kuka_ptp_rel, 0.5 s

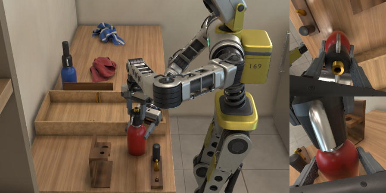R joints 35 14 -79 96 9 -24 -149, 384 175 94, 40 84 -36, 90 -43 0, 79. L joints 96 49 -103 118 -91 81 129, 384 176 189, 0 0 -100, 87 -49 0, 51. Torso joints 474. Base. Camera 241 1470 1070, 7 -85 -52, -100 -9 0

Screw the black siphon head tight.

R: PTP_REL {A1 -0.09, A2 -0.03, A3 -0.01, A4 -0.19, A5 -0.07, A6 0.18, A7 -0.02}
R: GRIP(70.0)
L: PTP_REL {A1 -0.83, A2 0.06, A3 0.68, A4 -0.10, A5 -0.42, A6 0.18, A7 -61.49}
L: GRIP(44.4)
SET_torso({t1 1.1})
